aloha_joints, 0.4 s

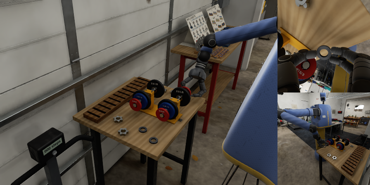R joints 90 70 -109 113 -55 21 -95, 598 -344 62, -11 56 -82, -68 -65 -35, 35, tips 0 -30 159, 15 28 160, -15 27 160. Torso joints 738. Base. Camera -73 807 831, 60 -62 -50, -71 -70 1
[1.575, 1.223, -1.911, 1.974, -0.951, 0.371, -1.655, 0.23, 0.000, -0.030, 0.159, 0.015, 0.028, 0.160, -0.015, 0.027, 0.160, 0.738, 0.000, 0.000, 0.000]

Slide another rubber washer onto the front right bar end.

[1.418, 1.258, -1.870, 1.795, -0.688, 0.864, -1.937, 0.13, 0.000, -0.025, 0.156, 0.015, 0.023, 0.158, -0.015, 0.023, 0.158, 0.738, 0.000, 0.000, 0.000]
